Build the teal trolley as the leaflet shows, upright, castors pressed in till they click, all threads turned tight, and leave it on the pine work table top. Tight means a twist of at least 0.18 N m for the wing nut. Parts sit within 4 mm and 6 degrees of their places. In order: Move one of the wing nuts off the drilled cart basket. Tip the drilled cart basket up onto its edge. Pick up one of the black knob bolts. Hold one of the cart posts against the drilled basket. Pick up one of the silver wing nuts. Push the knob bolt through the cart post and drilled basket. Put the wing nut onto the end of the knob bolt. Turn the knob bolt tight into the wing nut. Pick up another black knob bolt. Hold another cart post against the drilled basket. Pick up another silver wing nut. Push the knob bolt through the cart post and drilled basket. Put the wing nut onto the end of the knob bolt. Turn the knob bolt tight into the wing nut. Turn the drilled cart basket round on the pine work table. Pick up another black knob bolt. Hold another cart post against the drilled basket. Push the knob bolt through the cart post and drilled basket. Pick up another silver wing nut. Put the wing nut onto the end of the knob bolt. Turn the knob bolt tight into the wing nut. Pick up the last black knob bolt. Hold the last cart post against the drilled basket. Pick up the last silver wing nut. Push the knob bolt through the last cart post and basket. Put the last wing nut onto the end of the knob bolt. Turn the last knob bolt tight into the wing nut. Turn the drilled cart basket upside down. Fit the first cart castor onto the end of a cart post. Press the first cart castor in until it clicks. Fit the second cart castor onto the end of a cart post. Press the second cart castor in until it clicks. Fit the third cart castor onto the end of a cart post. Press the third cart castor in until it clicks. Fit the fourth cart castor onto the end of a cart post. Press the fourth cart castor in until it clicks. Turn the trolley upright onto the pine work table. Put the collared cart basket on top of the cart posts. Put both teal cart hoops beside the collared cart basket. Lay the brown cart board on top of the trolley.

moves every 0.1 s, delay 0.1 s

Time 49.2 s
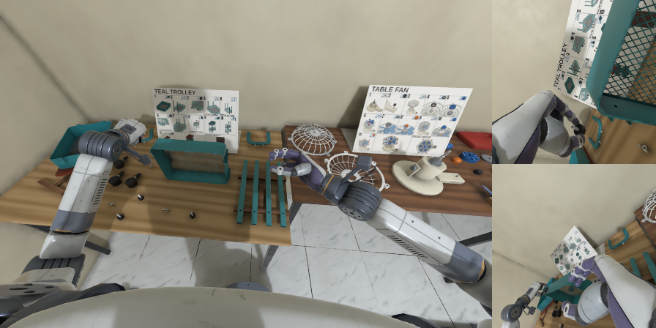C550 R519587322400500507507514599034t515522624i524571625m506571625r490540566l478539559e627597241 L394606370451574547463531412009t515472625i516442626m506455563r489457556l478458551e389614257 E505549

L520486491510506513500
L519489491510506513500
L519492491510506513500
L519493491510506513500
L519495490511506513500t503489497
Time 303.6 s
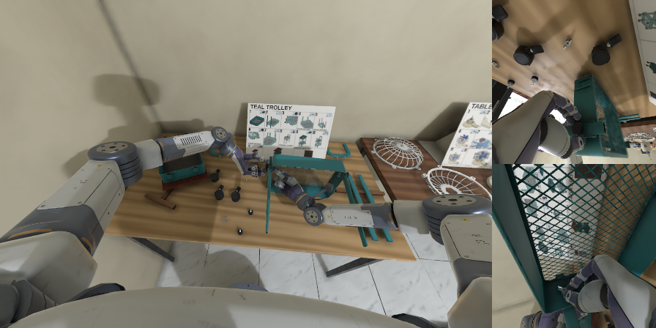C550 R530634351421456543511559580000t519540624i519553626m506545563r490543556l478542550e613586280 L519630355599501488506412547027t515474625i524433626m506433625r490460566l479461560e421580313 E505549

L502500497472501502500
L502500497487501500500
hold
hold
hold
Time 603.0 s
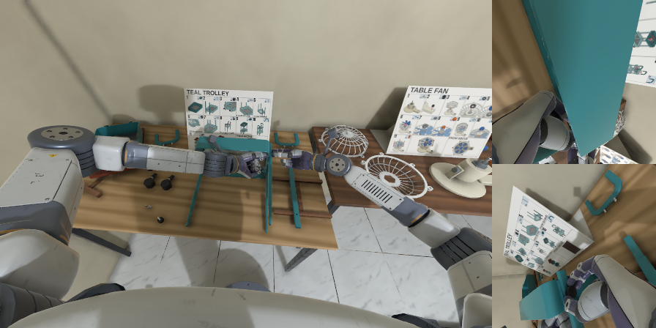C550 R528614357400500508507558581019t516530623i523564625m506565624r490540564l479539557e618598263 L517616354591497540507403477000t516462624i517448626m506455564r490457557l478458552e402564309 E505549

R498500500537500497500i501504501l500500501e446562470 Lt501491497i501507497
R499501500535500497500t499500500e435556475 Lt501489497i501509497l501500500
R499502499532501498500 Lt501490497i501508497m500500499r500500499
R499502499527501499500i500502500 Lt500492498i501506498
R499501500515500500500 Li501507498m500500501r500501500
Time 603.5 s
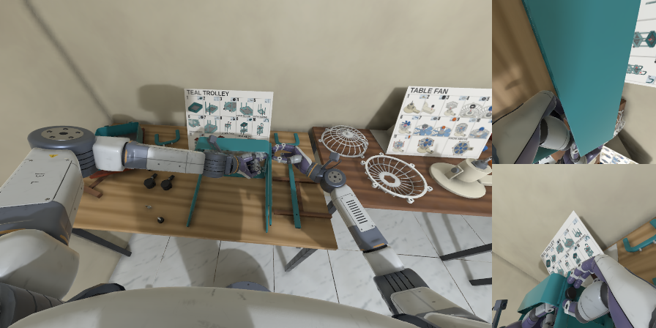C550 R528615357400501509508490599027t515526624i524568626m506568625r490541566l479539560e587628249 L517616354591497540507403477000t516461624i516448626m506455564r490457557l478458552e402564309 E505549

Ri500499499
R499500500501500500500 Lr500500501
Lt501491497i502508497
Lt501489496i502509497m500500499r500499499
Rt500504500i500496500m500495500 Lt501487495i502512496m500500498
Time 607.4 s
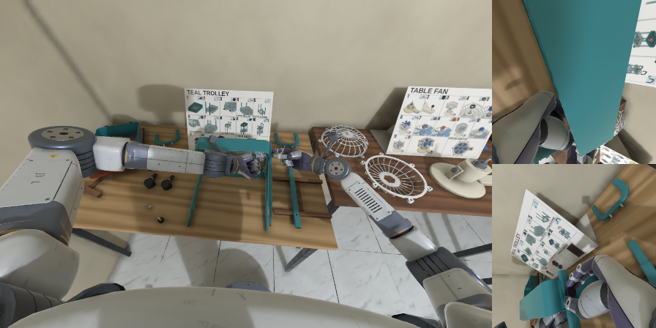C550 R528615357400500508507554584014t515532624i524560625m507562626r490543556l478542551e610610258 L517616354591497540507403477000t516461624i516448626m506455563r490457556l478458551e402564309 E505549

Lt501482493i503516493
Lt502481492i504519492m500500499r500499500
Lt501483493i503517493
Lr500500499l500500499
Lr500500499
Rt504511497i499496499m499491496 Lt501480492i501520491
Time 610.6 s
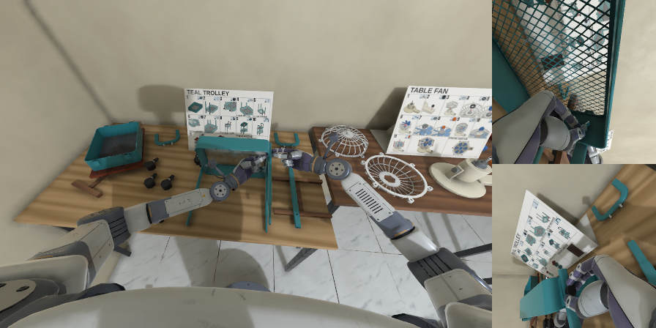C550 R528614357400500509507554584014t516534624i524563626m506563626r490543556l478542551e611610257 L517619357590463522502452412000t519463625i517452625m506454562r490457555l478458550e406611284 E505549

L500502502499500500500
R499501499 L500502502497500500500
R499501500 L500500501495500501500
R499501501 L500499500494500501500
L500499499493500501500
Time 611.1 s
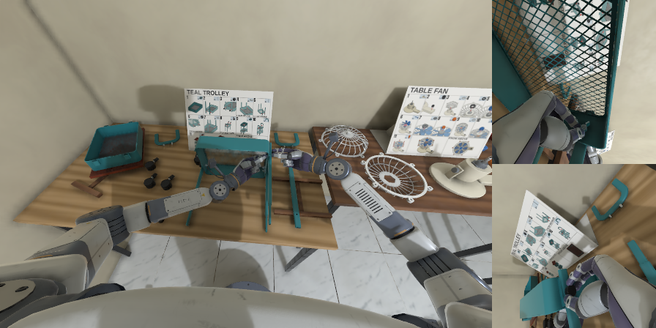C550 R528614357400500509507554584014t516533624i524562625m506563625r490543556l478542551e610610258 L517618356590464523502449414000t518463625i517451625m506454562r490457555l478458550e405610285 E505549

R500500500 L500498498493500501500
R500500500t501509497 L500499498495500500500
L500499499497500500500t502463479i507532481
L500499500498500500500t501466482i506530483
Lt500474488i504522489l500499500
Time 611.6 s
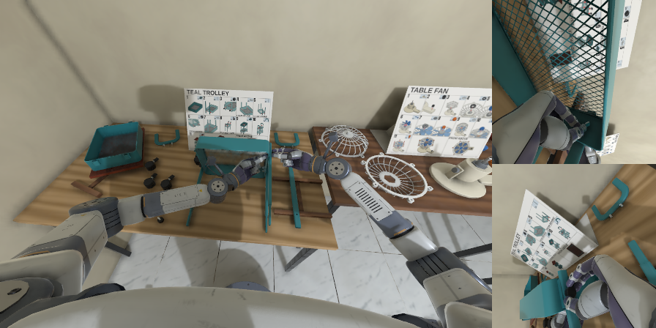C550 R528615357400500508507554584014t514531624i524560625m506561625r490543556l478542551e610610258 L517618355590467527502441419000t517461624i517449625m506454562r490457555l478458550e403605288 E505549

L500500500t499482493i503515494r500499499
Lr500499500
Rt501508498i500498499m500494497 Lt499487495i500513495
Rt500503499i500499500m500498499 Lt498495499i496506498r500501500
Rt500499500i500501500m500501500 Lt499501500i497500500
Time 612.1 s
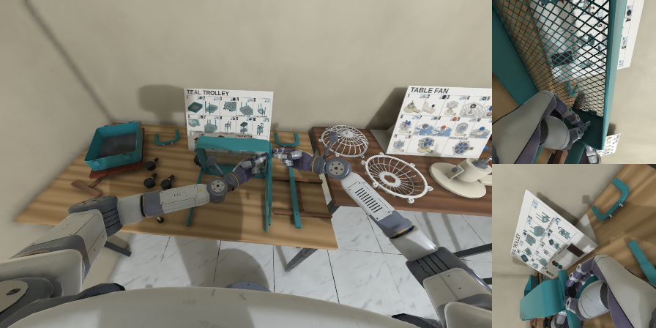C550 R528615357400500508507555584014t514531624i524560625m506561625r490543556l478542551e610610258 L517618355591467527502440420000t517461624i521448626m506454562r490456555l478458550e403604289 E505549

Rt500497500i500503500m500503500 Lt500503500i500497500
Rt500495500i500506500m500505500 Lt500504499i499494500
Rt501491500i500511500m500510500r500498503l501498502 Lt499509500i497486500m500501505r500501502l500500503
Rt501493500m500507500r501497504l501497503 Lt499509500i497484499m500501506r500502506l500502504
Rt501497500i500505500r500498506l500498505 Lt499506500i499491498m500500506r500501504l501503506
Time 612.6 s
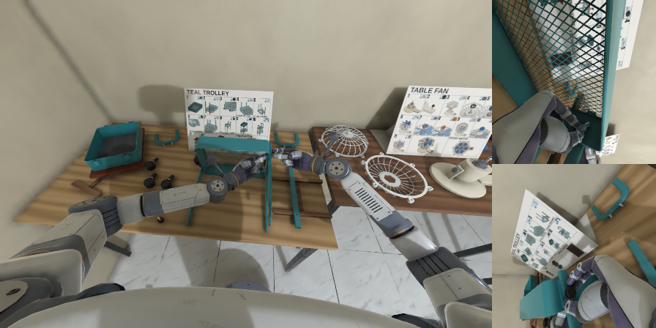C550 R528615357400500508507555583026t514526624i524566625m506567625r490542557l478541552e610610258 L517618355590467527502440420002t516466624i516443627m506455563r490458556l478458551e403604289 E505549

Ri500502501m501500500 Lt499504500i500500499m500503505r500501507l500501503
Rl501500503 Li500504500m500502504l501502503
Ri500499500r500500502l501500502 Lt498502500m500501504r500501505l501501503
Ri500499500r500500502 Lt498502501
Rr500500502l500500502
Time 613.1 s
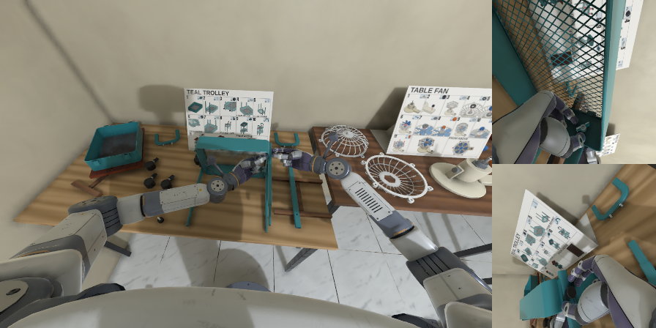C550 R528615357400500508507555583034t515522624i524572625m507571625r490540563l479539558e610610258 L517618355590467527502440420009t516471624i515437625m506457572r490460565l479461558e403604289 E505549

Rr500500502 Lm500499502l500500501
hold
Lt498502501
hold
Lt497501500
R502500500i499500499 L500500499
R507500499 L497500499
R513500499 L494500498
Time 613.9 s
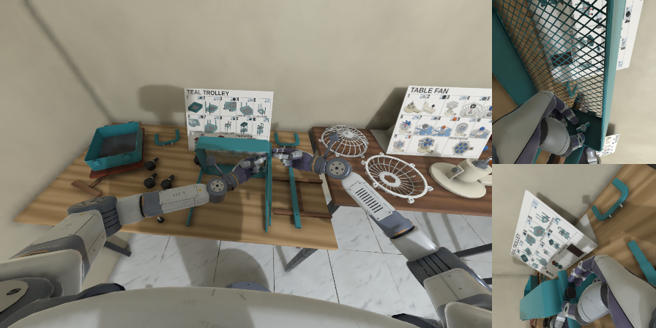C550 R528614357400500508507555583034t515522624i523571625m507571625r490540566l478539559e610610258 L516618355590467527502440420009t514471624i515437625m507456575r490460566l479461559e402604288 E505549

R519500499 L491500495t501499500
R522500498i501500501 L490501490t502498500
R522500498 L491502483
R520500498 L494503476
R516500499 L495504473
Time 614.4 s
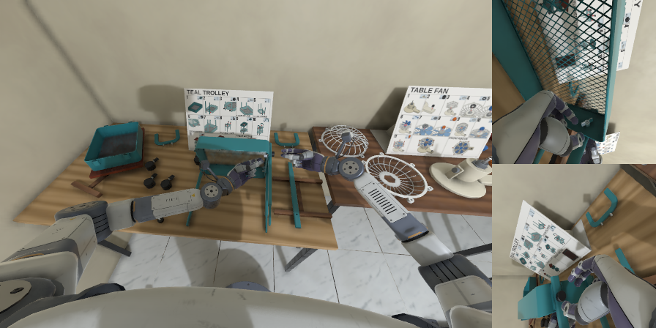C550 R539614356400500508507555583034t515522624i524572626m507571625r490540566l478539559e614609254 L512618349591467527502440420008t515469624i515437625m507456575r490460566l479461559e398604285 E505549

R510501499 L496504474
L497502480
L498501487
hold
L500501498
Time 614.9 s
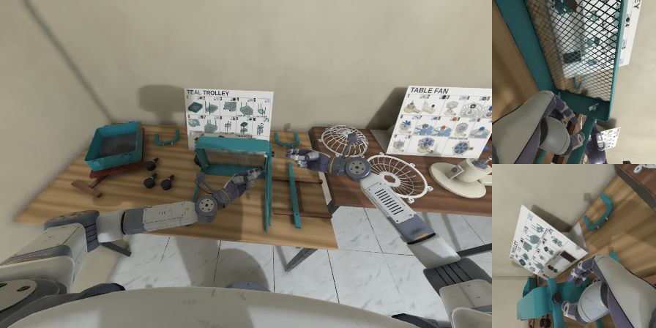C550 R543615356400500508507555583034t515522624i524571626m507571625r490540566l478539559e615608252 L510620339590467527502440420007t515469624i515437625m507456575r490460566l479461559e394605279 E505549

hold
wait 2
Rt500496501i499505501m499496498
Rt500486502i497516502m499483487
Rt500474500i495525500m499475469
Rt500472498i493525498m500478460
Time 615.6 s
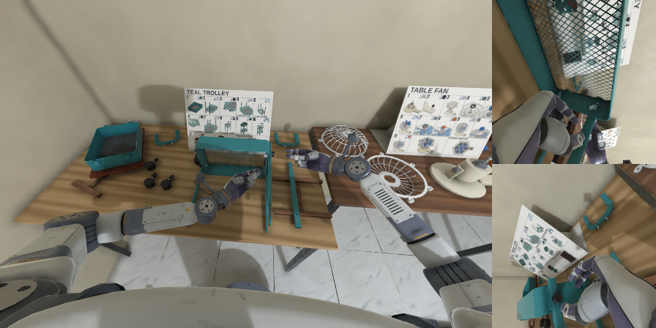C550 R542615356400500508507555583039t515518626i523578627m506564621r490540566l478539559e615608252 L510620338590467527502440420007t515469624i515437625m507456575r490460566l479461559e394606279 E505549

Rt500479497i494518496m501491469
Rm501498481
hold
Rm500500495
Rm500500498
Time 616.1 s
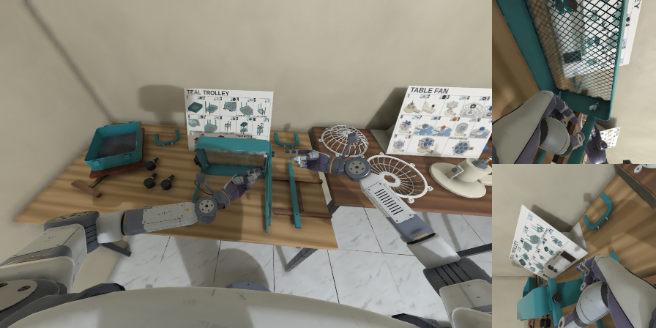C550 R542615356400500508507555583071t515488623i515605624m506543576r490540566l478539559e615608252 L510620338590467527502440420007t515469624i515437625m507456575r490460566l479461559e394606279 E505549

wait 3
Lt500501500i500498500
Lt500510502i500487502m499499509
Lt500525502i503473502m498487533
Lt500534500i506466500m498462547
Lt500533497i505473498m499442538
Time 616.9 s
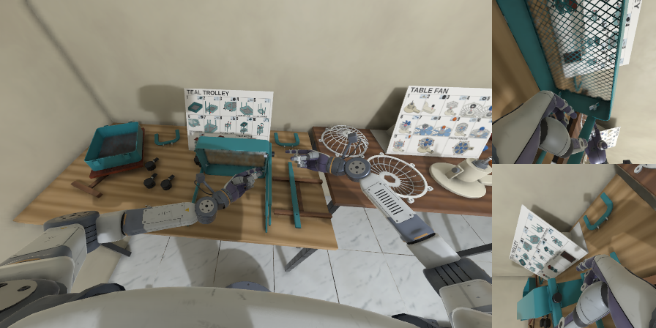C550 R542615356400500508507555583072t515488623i515605624m506544574r490540566l478539559e615608252 L510620338590467527502440420036t515485627i517417628m505451598r490460566l479461559e394606279 E505549

Li506483496m502456516
Lm502473502
Lm501489499
hold
Lm500498500
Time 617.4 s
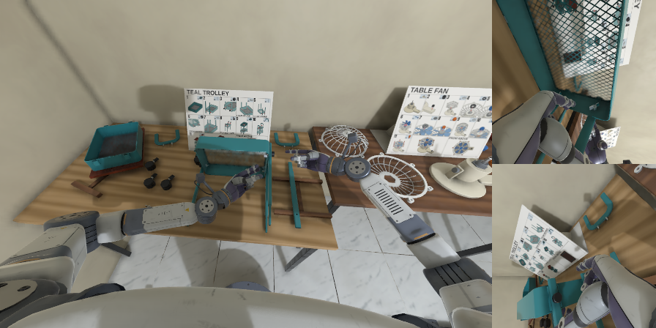C550 R542615356400500508507555583072t515488623i515605624m506544574r490540566l478539559e615608252 L510620338590467527502440420096t515512623i523398626m506393625r490460566l479461559e394606279 E505549

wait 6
R501493502
R501485506
R501473511e505487514
R501464515
R502458516
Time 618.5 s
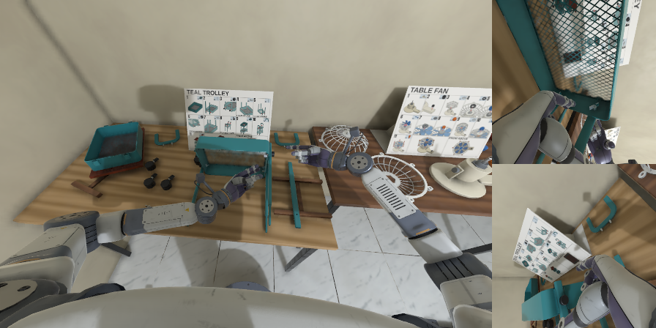C550 R543606359400500508507554584072t515488623i515605624m506544574r490540566l478539559e617603258 L510620338590467527502440420096t515512623i523398626m506393625r490460566l479461559e394606279 E505549

R501460516
R501470512
R500481508
R500491504
hold
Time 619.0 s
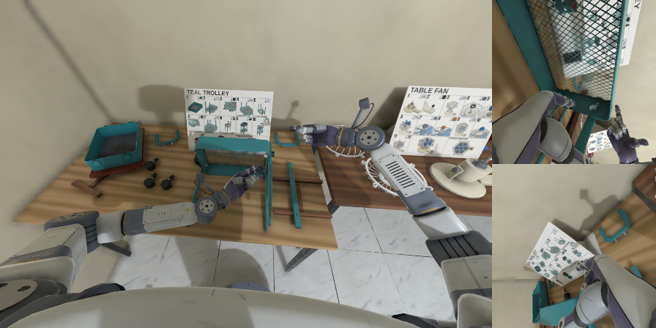C550 R543590366400500508507555583072t515488623i515605624m506544574r490540566l478539559e617598265 L510620338590467527502440420096t515512623i523398626m506393625r490460566l479461559e394606279 E505549

hold
hold
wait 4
B500502500
B500511500
B500525500
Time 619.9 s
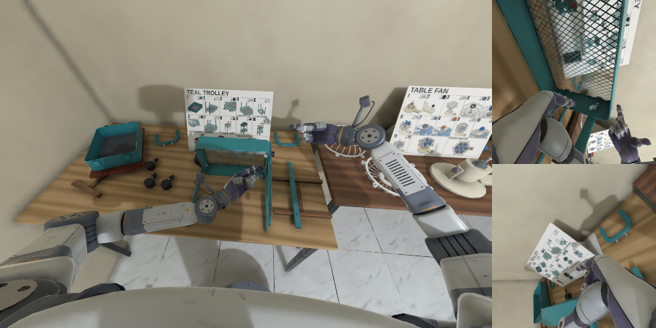C550 R543590366400500508507555583072t515488623i515605624m506544574r490540566l478539559e616598265 L510620338591467527502440420096t515512623i523398626m506393625r490460566l479461559e393606279 E505549

R497499500 B500540500
B500549501
B500551501
B500545500
B500533500
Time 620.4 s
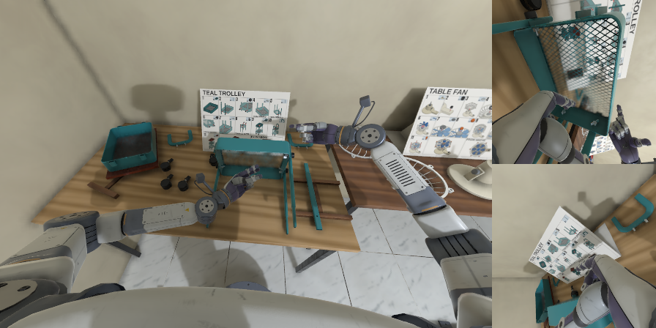C550 R544589365400500508507555583072t515488623i515605624m506544574r490540566l478539559e617598265 L510620338590467527502440420096t515512623i523398626m506393625r490460566l479461559e394606279 E505549

B500515500
hold
hold
hold
hold
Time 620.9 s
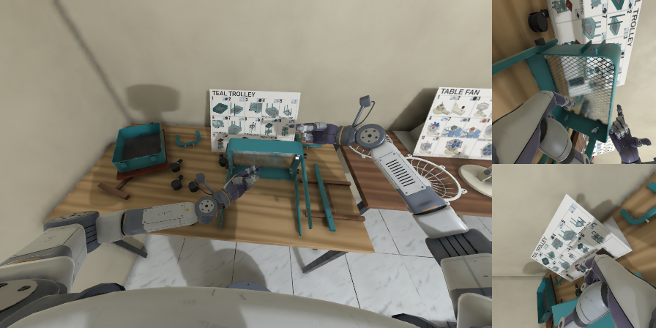C550 R543590366400500508507555584072t515488623i515605624m506544574r490540566l478539559e616598265 L510620338591467527502440420096t515512623i523398626m506393625r490460566l479461559e393606279 E505549

hold
hold
hold
hold
hold
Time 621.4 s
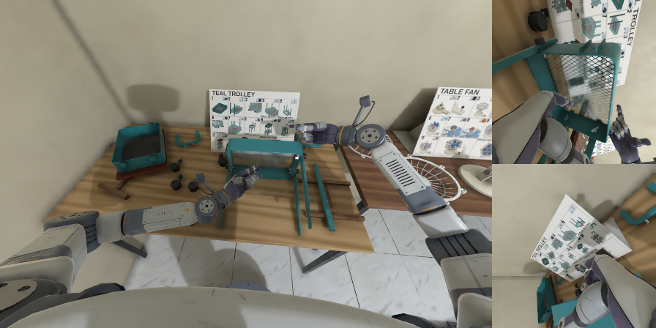C550 R543590366400500508507555583072t515488623i515605624m506544574r490540566l478539559e616598265 L510620338590467527502440420096t515512623i523398626m506393625r490460566l479461559e393606279 E505549

hold
hold
hold
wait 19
L499500500498499499500t500485502i500508500m500511500
L498501501496499497500t500483502i500509500m500512500
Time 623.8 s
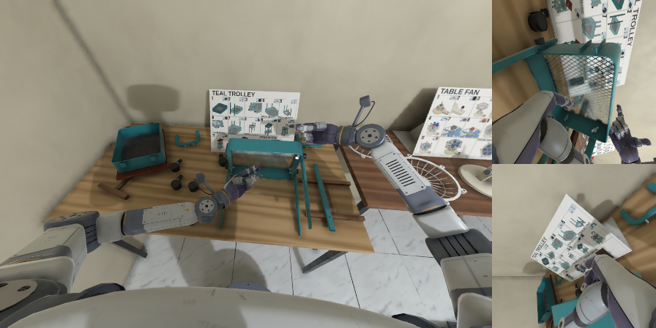C550 R543589366400500508507555583072t515488623i515605624m506544574r490540566l478539559e617598265 L510620338590467527502440420096t515512623i523398626m506393625r490460566l479461559e394606279 E505549

L496501501492498494500i500509500m500511500
L494501502489497492500t500491499i500508499m500512500
L493501502487496491500t500491500i500510500m500512500
L493502503485496490500t500489500i500510500m500512500
L494502502485496489500t500489500i500511500m500512500
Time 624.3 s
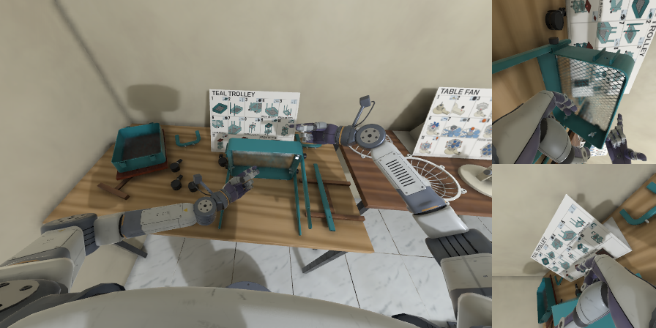C550 R543589366400500508507555583072t515488623i515605624m506544574r490540566l478539559e617598265 L507620340584462539497426433060t515490625i523415626m506415625r490460566l479461559e393606277 E505549

L494501502486496489500t500491500i500511500m500512500
L493501502486495490500t500500499i500502499m500502499
L493501502486495490500t501487498i500507499m500507498r500499498l500500499
L494500502486495489500t500497500i500503500m500503500r499500500l500500501
L494500503486495489500l500500501
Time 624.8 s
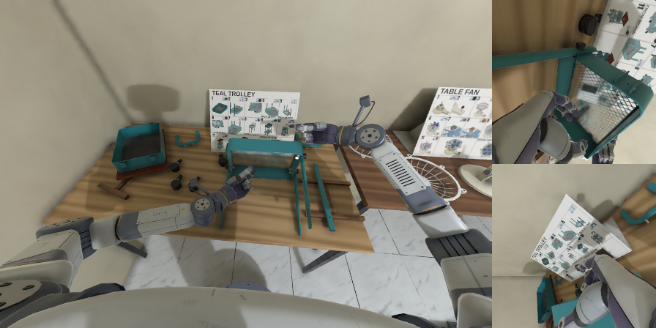C550 R543589366400500508507555583072t515488623i515605624m506544574r490540566l478539559e617598265 L503621341573459555487413452040t515480624i523425625m506425625r490460566l479461559e392607275 E505549

L495501502486496489500t500491498i500505499m500505499r500500499l500500499
L495501501486496489500t500501500i500501500m501500500r500500501l501500500
L495500501486495489500r500500501
L495500502486494489500m500497501r500500501l500500501
L496499502487494490500i500499500
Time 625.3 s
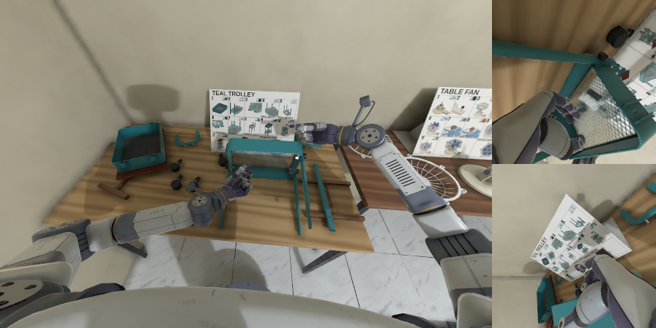C550 R543589366400500508507555583072t515488623i515605624m506544574r490540566l478539559e617598265 L500621343559462571471408475030t515475624i523430625m507430625r490460566l479461560e391607273 E505549

L497499501487495490500
L496499501487495489500
L496499501487494489500
L497499501487494489500
L498499501487494489500
